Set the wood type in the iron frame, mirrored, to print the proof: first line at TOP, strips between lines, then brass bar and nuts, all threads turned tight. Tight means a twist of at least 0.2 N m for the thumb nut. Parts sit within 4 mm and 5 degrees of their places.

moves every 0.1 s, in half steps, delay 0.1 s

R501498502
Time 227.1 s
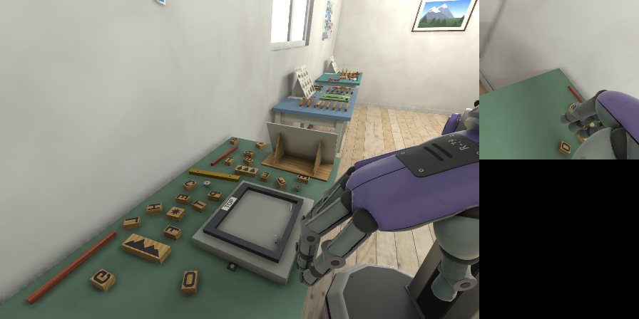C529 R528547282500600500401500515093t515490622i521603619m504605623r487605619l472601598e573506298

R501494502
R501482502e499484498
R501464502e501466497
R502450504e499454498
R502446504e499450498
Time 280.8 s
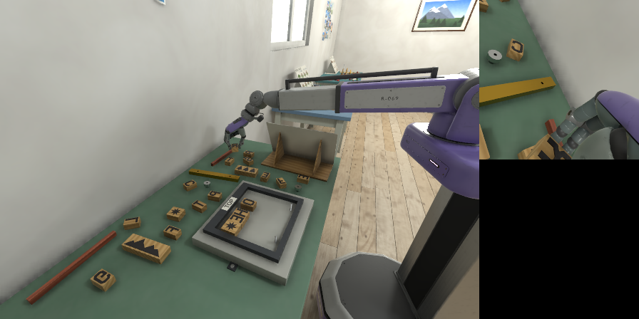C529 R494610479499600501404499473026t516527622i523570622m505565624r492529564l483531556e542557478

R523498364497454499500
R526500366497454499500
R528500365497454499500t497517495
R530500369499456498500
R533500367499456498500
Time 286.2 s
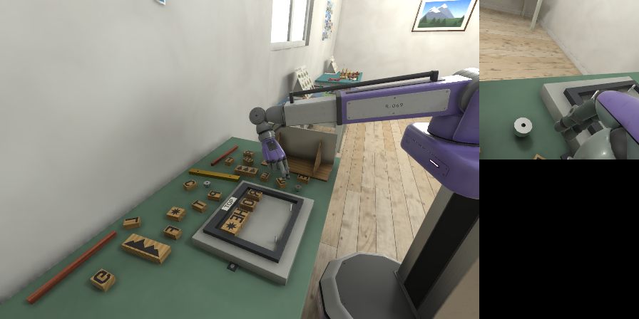C529 R540617440524597505521500402068t515506622i523589623m506589623r492531578l482532570e542564455

R502516499t500503500i500494500m500497500
R503532498t500504500i500491500m500495500
R503540498m500495500
R502536499t500503500i500492500m500495500
R502530499500500500500t500502500i500493500m500495500
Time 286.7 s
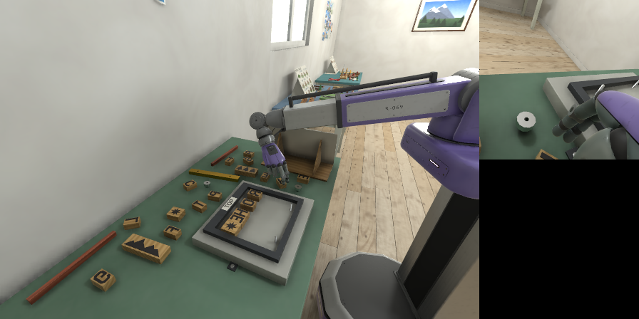C529 R540623439524597505521500402058t515509622i523581622m506585623r492531578l482532570e542570455

R503524501t500503500i500494500m500495500
R503518501t500503500i500496500m500495500
R501512502t500504500i500496500m500495500
R501508502t500504500m500495500
Rt500504500i501497500m500495500
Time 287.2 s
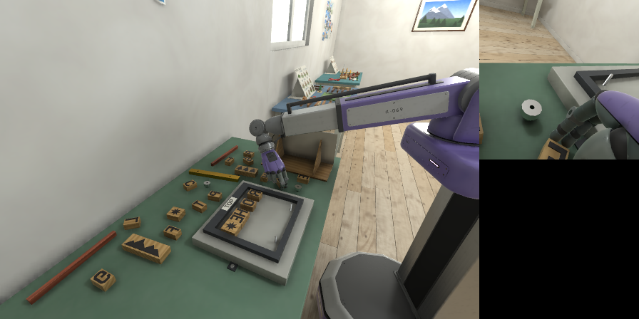C529 R540629439524597505521500402047t515514622i523574623m506578623r492531578l482532570e541574455

R502500499t500499500i500502500m500495500
Rt500499500m500495500
Rm500495500
Rt500508499i500498500m500498499l501500500
Rt501516497i500494499m500496498r500499496l501500497
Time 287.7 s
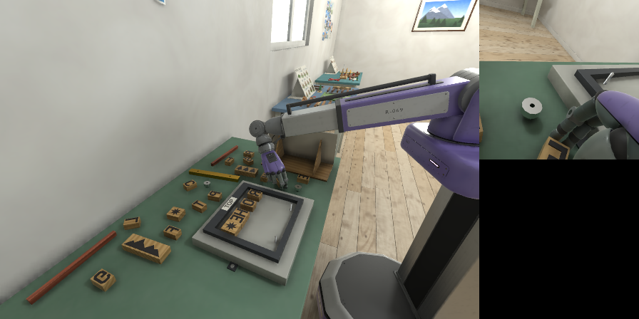C529 R540629439524597505521500402044t515513622i523575623m506571623r492531578l482532570e541574455

R501492502t501522495i499491499m500493497l502499496
R503478501t501518496m500490497r500499496
R499460498499506503500t501517497i499491499m500488497r500499496l502499496
R493444495498516505500r500499496l501499496
R481436486500536509500r500499496
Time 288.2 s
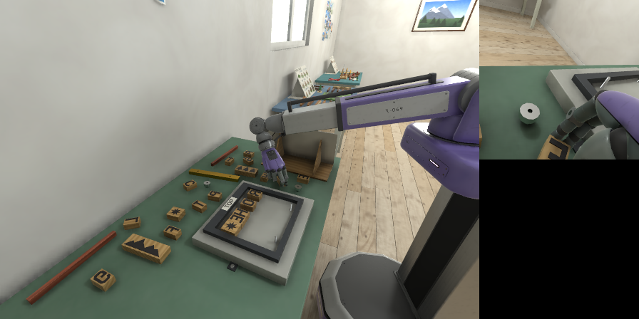C529 R540625439523597505520500402040t515518621i523573623m506573623r492530574l483531566e542571455

R469442476501562513500t501519496m499490497r500499496l501500496
R461452471501580513500r500499496
R461468471500588509500
R465482474500590504500r500499496l500500498
R468490475498592501500
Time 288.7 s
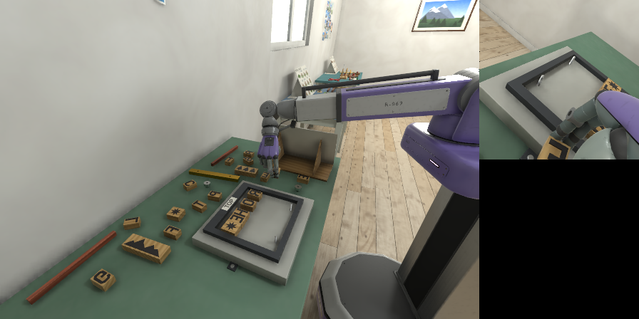C529 R530612432515599494458501409040t515517622i523572623m506572623r492529568l484530560e556558452

R470494475496592497500r500500496l500500498
R471498477494592497500
R474500478493592499500
R473500476493592499500r499501498
R474498473494590501500
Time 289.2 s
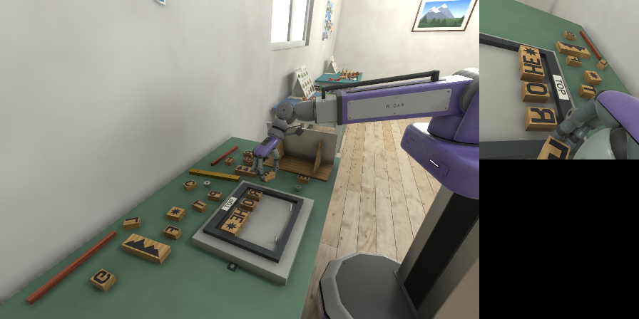C529 R522611426507598480405501468040t515517622i523572623m506572623r493528565l483530557e568557439

R473500472497590502500
R475502472497582502500
R479502475499566503500
R485506481501548502500
R490512487501532502500
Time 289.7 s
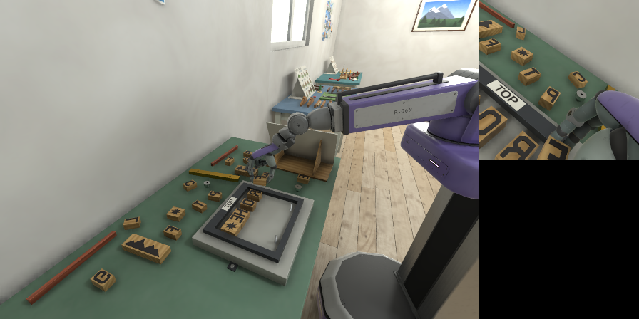C529 R515611419492597477407501536040t515517622i523572623m506572623r492529565l483530557e571558420

R494512494501516502500
R497506499501506502500
R500502500
Rt500519496r500500498l501501500
hold
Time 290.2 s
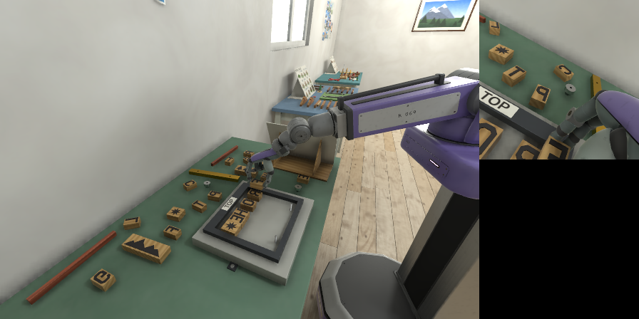C529 R514614417489597478411500546040t515517622i523572623m506572623r492529564l483530557e570560417

hold
R508502507
R514508513
R510514510
R505516504
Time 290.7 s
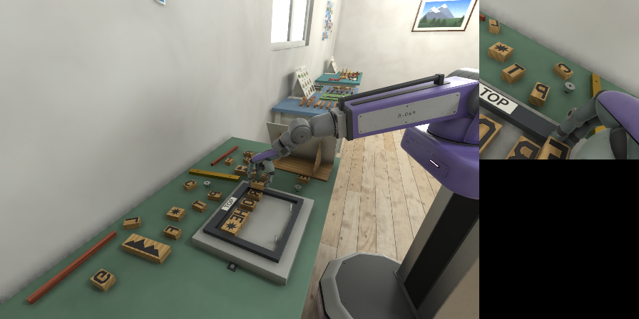C529 R516615419489597478411500546040t515517622i523572623m506572623r492529564l483531556e572561419

R500514500500502500500
R498508497
R493504483
R487500473
R483498466
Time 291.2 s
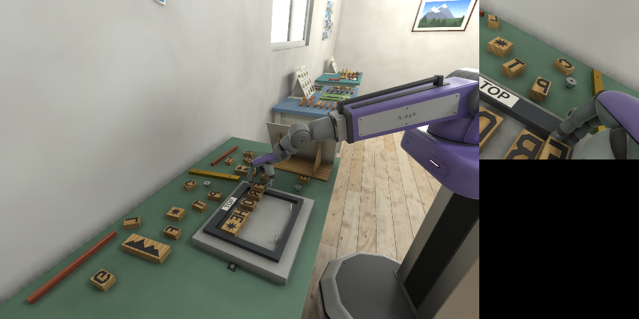C529 R514618417488597478412500547040t515517622i523572623m506572623r492529564l483531556e570563416

R481498465
R482498464
R484500468
R491510480
R496520493
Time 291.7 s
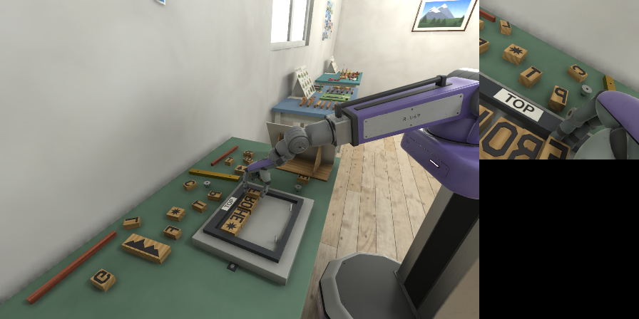C529 R510618408489597479412500547040t515517622i523572623m506572623r492529564l483531556e566564409

R500518500
R500510500
R500504500
hold
R502500499
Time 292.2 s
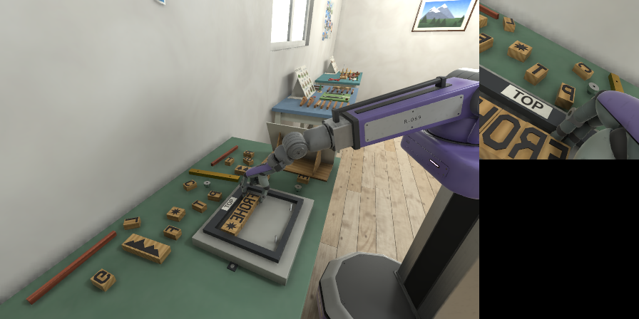C529 R509622407488597478412500547040t515517622i523572623m506572623r492529564l483531556e565567409

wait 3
Rt501509499i500496500m500495499r500500499
R503498501t500501500i500501500m500500501r500500499l500500499
R501498502t500499500m500501500r499500500l499500500
Rr499500500l500500501
Rt500499500i500501500m500501499r500500501l501500501
R503498501r501500500l501500500
R504498500t500495500i500505500m500505500r500500501l501500501
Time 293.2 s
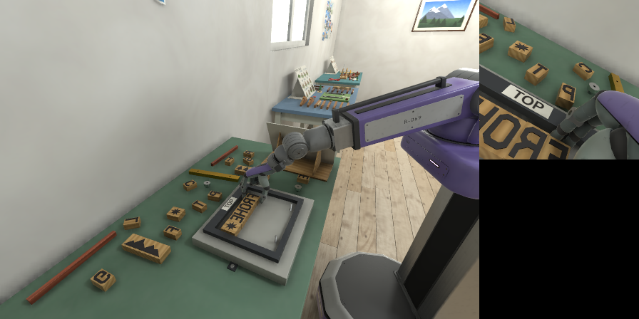C529 R509622407488597478412500547045t515515622i523574623m506574623r492529564l483531556e566567409

R504496500t500493500i500509500m500510500r500500503l500500506
R504486500t500491500i500512500m500513500r499501510l500499507
R502476499i500511500m500511500l500500506
R489466497500498500500t500497500l500500506
R470464496503498498500t501500500r500502505l500502507
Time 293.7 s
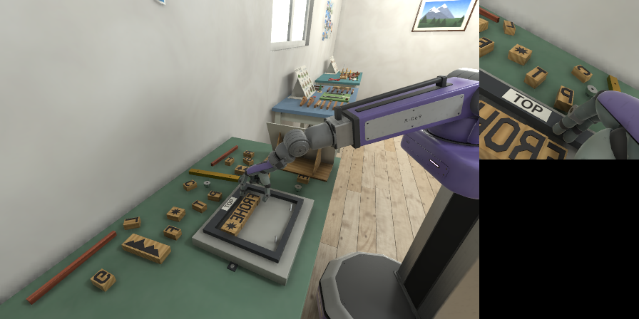C529 R509617406489597478411500546068t514505622i523588623m506589623r492530574l483531564e566563408

R431468491507496496500l500502507
R398478486509494495500l500502504
R377488484510494494500l500501502
R374494483513494495500
R370498481513492495500l500500501
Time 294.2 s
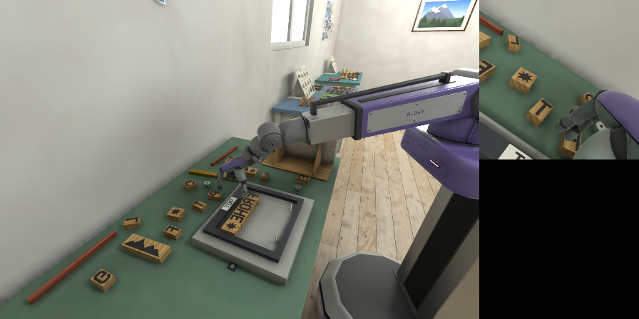C529 R484613403494599486409501542068t515506622i523589623m506589623r492532578l482532570e538559403

R370498481511492496500
R371500482511494496500
R377502481512494498500
R395506485511494499500
R418508488509494500500
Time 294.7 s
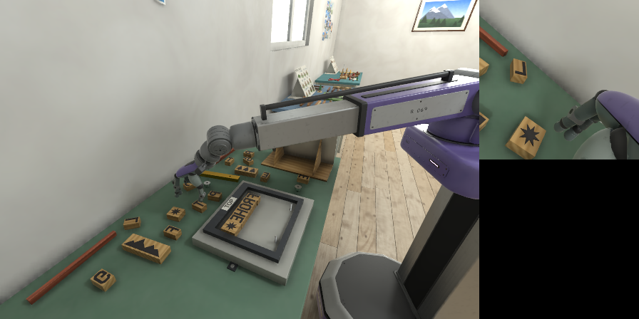C529 R452614398500600497407501536068t515506622i523589623m506589623r492532578l482532570e504560395

R446514493
R470516496503498501500
R488510500
hold
hold
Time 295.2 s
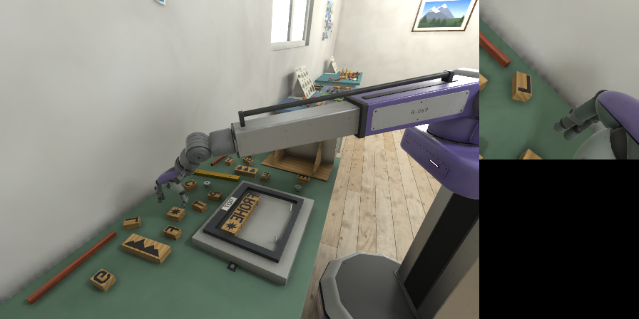C529 R444617397500600500406500535068t515506622i523589623m506589623r492532578l482532570e496562393

hold
R501498502
R501502502t500502500i500498500m500499500
R504516503t500505500i500495500m500495500
R504530503i500495500
R504536503i500495500m500495500
R504534503t500502500i500494500m500495500
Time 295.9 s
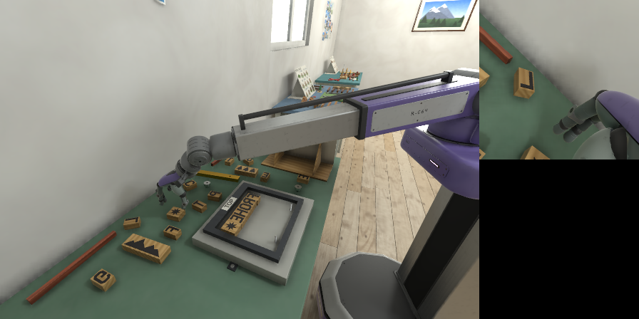C529 R444621397500600500406500535060t515510622i523584623m506585623r492532578l482532570e496567393

R504528503i500494500m500495500
R502524503t499502500i500495500m500494500
R502516503t499503500i500495500m500494500
R503510501t500504500i500495500m500494500
R503506501t500504500i500495500m500494500
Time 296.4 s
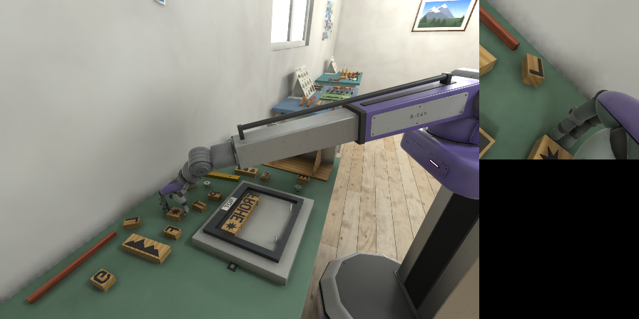C529 R444628397500600500406500535048t515513622i523576623m506577623r492532578l482532570e496573394

Rt500504500i500495500m500494500
R501500502t500504500i500495500m500494500
Rt500503499i500499500m500498499
Rt501511498i500497499m500495498r500499497l501500498
Rt501518496i499493499m500492497r500499496l501499496
Rt501519496i499492499m500491497
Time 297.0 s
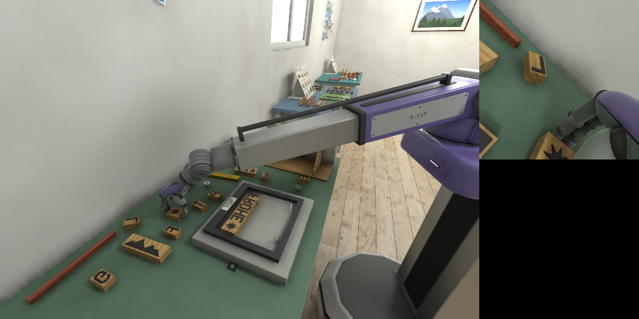C529 R444629397500600500406500535041t515516622i524572623m506572623r492531577l482532569e496574394

R503488501t501520496i499490499m500489497r500499496l501499496
R504474503r500499496l502500496
R511454503r500499496
R522434506r500499496l501500496
R549426514500502500500r500499496l500499496
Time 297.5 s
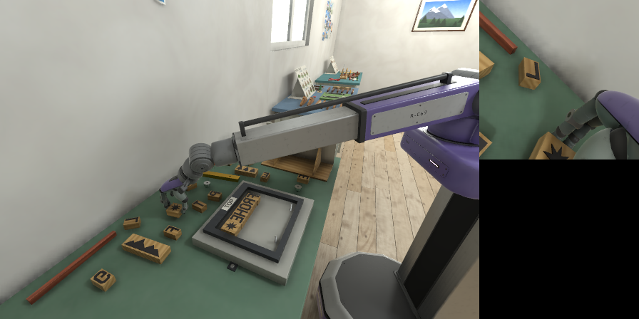C529 R446621397500600500406500535040t515516622i523571623m506571623r492530571l484531562e498566394

R584432524502504499500
R616450532502506499500r500499496l500500497
R631472534500508500500t502520496r500499496
R635490537500508500500
R635498537500508500500r500500497l500500499
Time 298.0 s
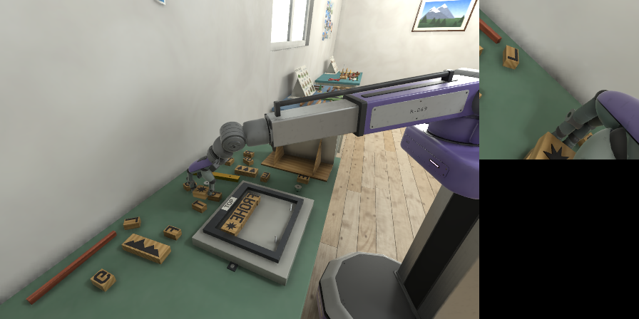C529 R473611405499600500408499540040t515517622i523571623m506571623r492528566l483531558e526557399

R637500536499508498500
R635500537501508497500
R624502534501506497500
R605504528499506498500r499501498
R579508522
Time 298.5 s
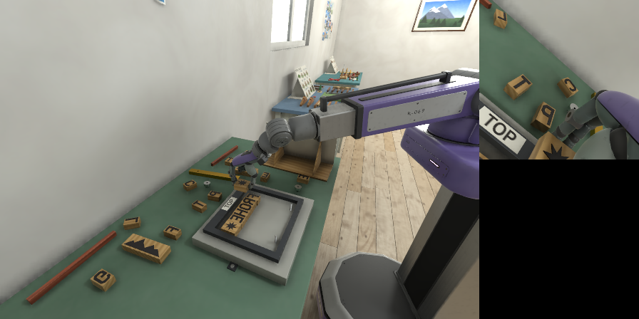C529 R503611413499600500411499545040t515517622i523571623m506571623r492528565l483531557e552557405

R554514515502504499500
R530512509502502499500
R514506504
hold
hold
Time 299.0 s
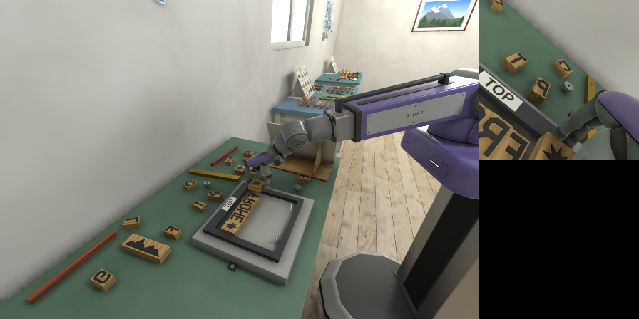C529 R513614415499600500412499547040t515517622i523571623m506571623r492529564l483531556e564558407

hold
R503510501497500499500
R504522500496500500500
R502520499496500500500
R501510497
R498502497
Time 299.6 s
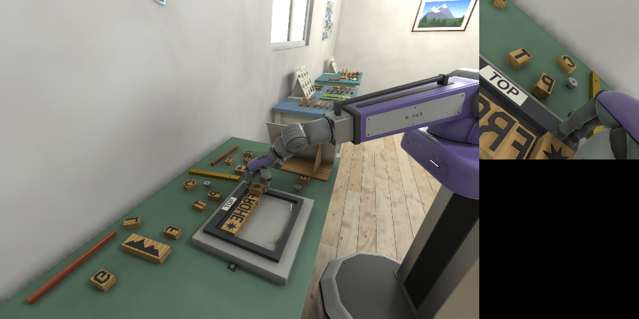C529 R513617415500600498412501547040t515517622i524571623m506571623r492529564l483531556e564561407

R500500496
hold
hold
R500498500
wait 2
R501500502
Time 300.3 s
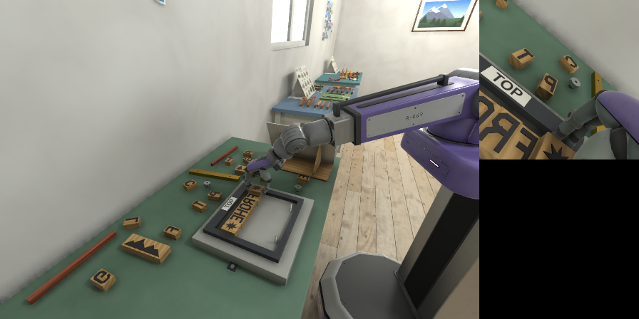C529 R513618414500600498412501547040t515517622i523571623m506571623r492529564l483531556e564561407

R502502503499500503500
R502504503
R503506501
R503508501
R501510502
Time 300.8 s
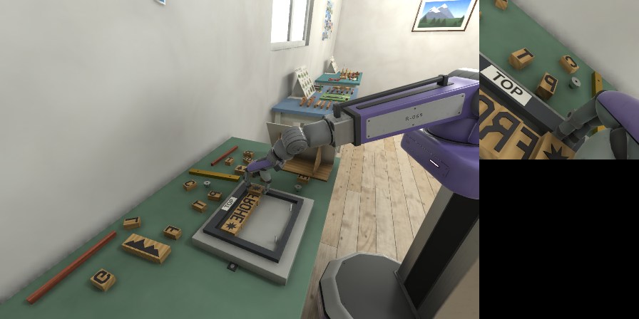C529 R513619414499600498412500547040t515517622i523571623m506571623r492529564l483531556e564563407

R501510502
R501508502
R501508502
hold
hold
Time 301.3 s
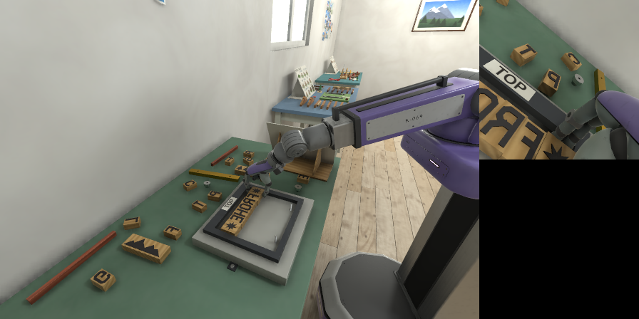C529 R513622414499600498412500547040t515517622i523571623m506571623r492529564l483531556e564565407

Rt501518496m499491497
R503498501t501509499i500496500m500495499r500500499
Rt500499500i500501500m501500500r500501500
Rm500501500r499500500
R501498502r499500500
Rt500499500i500501500m500501500r500500499
R503498501i500502500m500502500r500500499
R506496499t500495500i500506500m500506500r500500501l500500502
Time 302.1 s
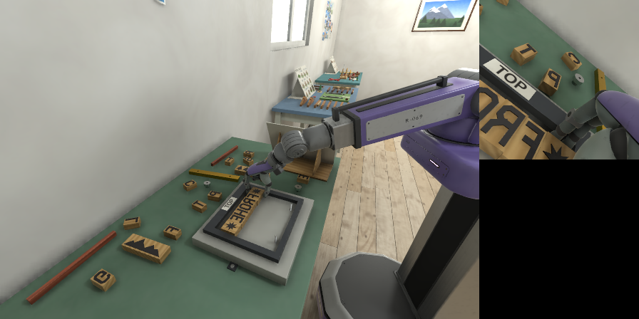C529 R513622414499600498412500547044t515514622i524573623m506574623r492529565l483531557e564565407

R506494499t500495500i500509500m500509500r500500503l500500506
R504488500t500497500r500499506l500499507
R504480503t500501500m500504500r500501509l500501507
R499466514t500503500i500501500
R489460534500502500500r499502505l501501503
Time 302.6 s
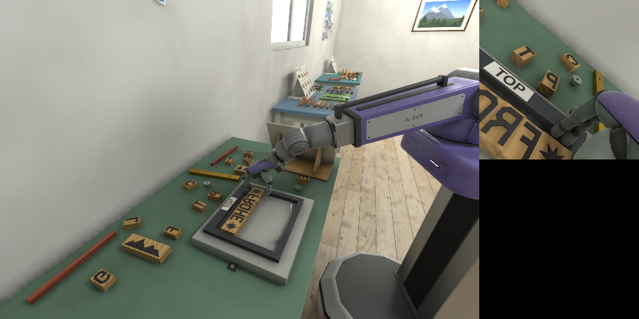C529 R514618415499600498412500547056t515511622i524582623m506582623r492529574l482531564e565561407

R473466567r499502504l500501506
R461478598502502499500
R454488619r500501502l500501502
R454494622503502501500l500501502
R454496627501504502500
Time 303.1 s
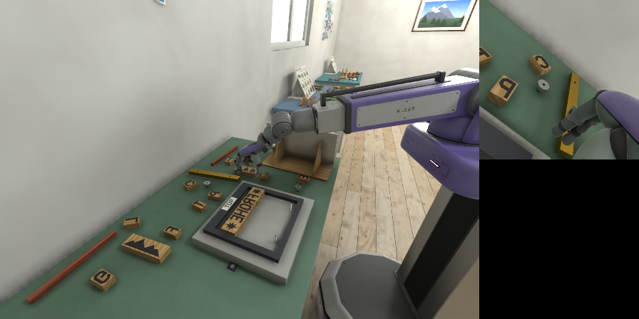C529 R504613439500600498412501548055t515513622i524582623m506582623r491531578l482532569e555557426

R452498627
R453500625503504501500
R453500625
R451498626
R453498625503504501500
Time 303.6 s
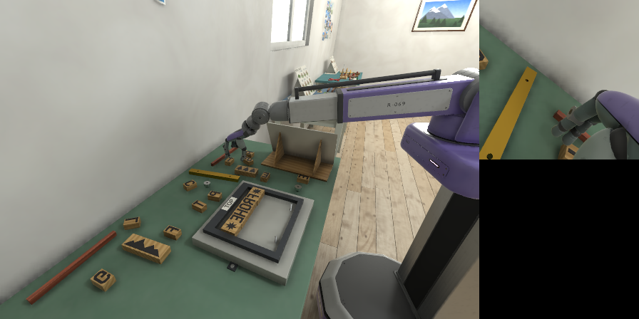C529 R491613471500600499413500550055t515513622i524582623m506582623r491532578l482532570e541558453

R452500623
R454504619
R462508601502502499500
R471514580
R481520552503502501500
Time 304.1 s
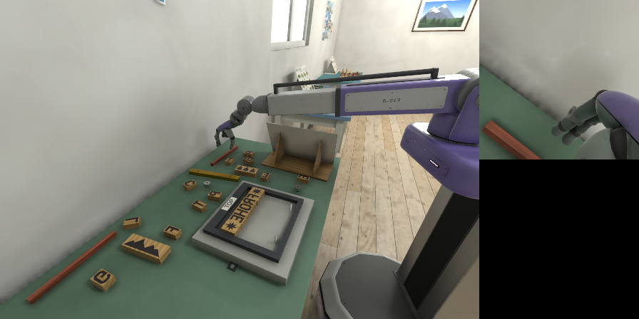C529 R480614499501600499415501552055t515513622i524582623m506582623r491532578l482532570e528560477

R489522529
R498514513
hold
hold
hold
hold
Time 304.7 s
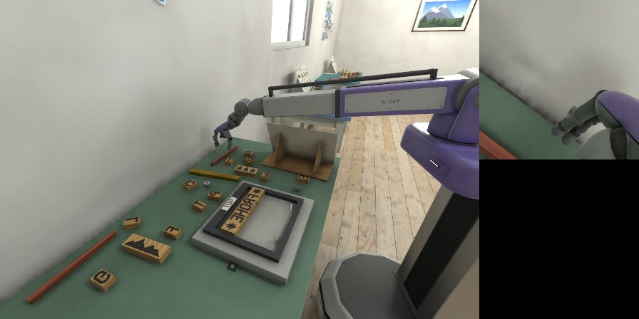C529 R478618503500600500415500552055t515513622i524582623m506582623r491532578l482532570e526563480

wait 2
R502496499
hold
R502498499
R502498499
hold
R503502501t500503500m500496500
R504510503t500505500i500499500m500494500
R505518504
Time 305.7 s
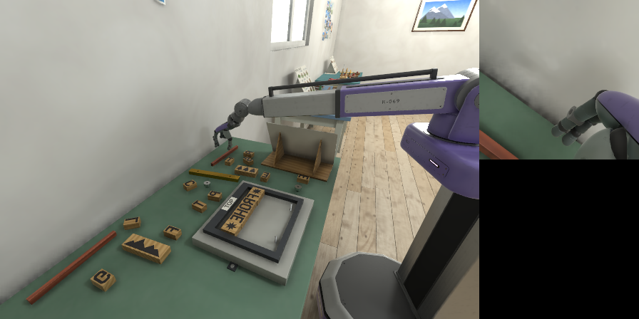C529 R478619503500600500415500552051t516515622i524582623m506579623r491532578l482532570e526564480

R506520506m500494500
R507520505i500499500m500494500
R507518505m500494500
R506518506t499501500i500504500m500494500
R506516506t499502500m500494500
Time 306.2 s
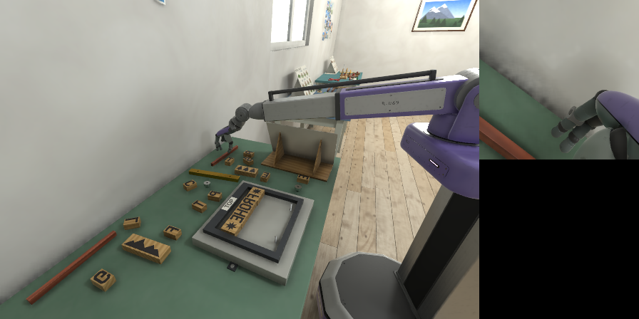C529 R480624505500600500415500552043t515518622i524582623m506570623r491532578l482532570e527569482

R505514504t500503500m500494500
R505514504t500504500i500503500m500494500
R504512503t500505500i500503500m500494500
R503510501t500505500m500494500
R502508499t500505500i500503500m500494500
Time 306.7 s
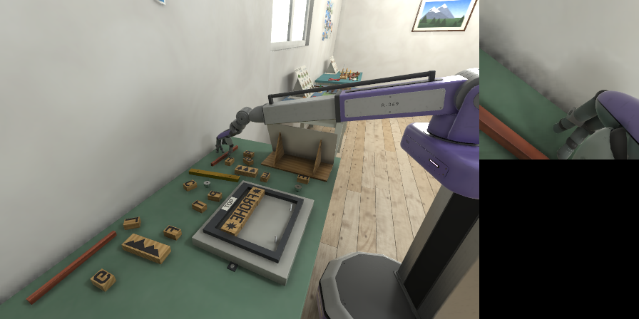C529 R480628505500600500415500552036t515523622i524588623m506561623r491532578l482532570e528572483

R502508499t500505500m500494500
R502504499t500505500m500494500
R503502501t500505500i500501500m500494500
R503502501t500505500i500501500
Rt500501499m500498499
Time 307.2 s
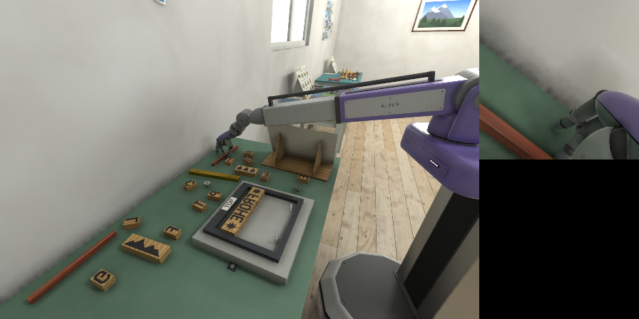C529 R480630505500600500415500552028t515529623i524590623m506554624r491532578l482532570e528574482

R502500499t500507497i500497500m499495497r500499498l501500500
Rt501514495i499493501m499492495r500499496l501499496
Rt502518494i499491501m499490495
Rm499490495r500499496l502499496
Rt499513495i500495500m499488494r500499496l502500496
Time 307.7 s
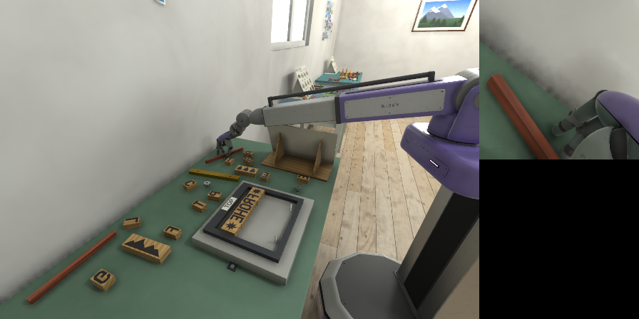C529 R480630505500600500415500552017t519535620i523582624m506553623r491531575l483531566e528574482

Rt497510496m499487493r500499496l501500496
Rt495508497m500486493r500499496l501499496
Rr500499496l500499496
Rt494508497i500499500m502487493r500499496l500500496
hold
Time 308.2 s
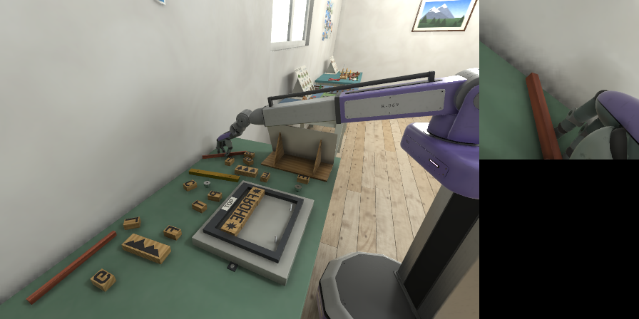C529 R480630505500600500415500552014t520537620i523579623m505552623r492529570l483530559e528574482

Rt493509496m500488494r500499496
Rt492512495m497490495r500500496l500500499
hold
Rm499488494r500500497
hold
